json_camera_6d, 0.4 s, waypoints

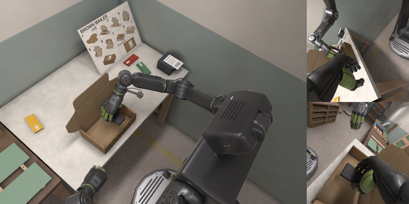R -200 73 1101, -13 56 82, -55 65 -53, 43, tips 15 18 124, 21 76 126, 4 76 125, -13 74 121, -28 73 109. L -246 340 914, -39 33 86, -59 63 -51, 30, tips 15 -24 124, 21 -69 125, 4 -69 126, -13 -70 122, -28 -72 109. Base. Camera 1883, 13 -54 -83
{"right": {"position": [-0.200, 0.073, 1.101], "rotation": [0.827, 0.516, -0.225, -0.548, 0.648, -0.529], "gripper": 0.043, "thumb": [0.015, 0.018, 0.124], "index": [0.021, 0.076, 0.126], "middle": [0.004, 0.076, 0.125], "ring": [-0.013, 0.074, 0.121], "little": [-0.028, 0.073, 0.109]}, "left": {"position": [-0.246, 0.340, 0.914], "rotation": [0.710, 0.703, 0.050, -0.587, 0.629, -0.509], "gripper": 0.030, "thumb": [0.015, -0.024, 0.124], "index": [0.021, -0.069, 0.125], "middle": [0.004, -0.069, 0.126], "ring": [-0.013, -0.070, 0.122], "little": [-0.028, -0.072, 0.109]}, "base": [0.000, 0.000, 0.000]}

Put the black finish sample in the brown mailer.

{"right": {"position": [-0.246, 0.117, 1.065], "rotation": [0.821, 0.525, -0.223, -0.555, 0.643, -0.528], "gripper": 0.028, "thumb": [0.015, 0.039, 0.120], "index": [0.021, 0.063, 0.123], "middle": [0.004, 0.071, 0.124], "ring": [-0.013, 0.071, 0.121], "little": [-0.028, 0.073, 0.109]}, "left": {"position": [-0.246, 0.340, 0.914], "rotation": [0.710, 0.703, 0.050, -0.587, 0.629, -0.510], "gripper": 0.030, "thumb": [0.015, -0.024, 0.124], "index": [0.021, -0.070, 0.125], "middle": [0.004, -0.069, 0.126], "ring": [-0.013, -0.070, 0.121], "little": [-0.028, -0.072, 0.109]}, "base": [0.000, 0.000, 0.000]}
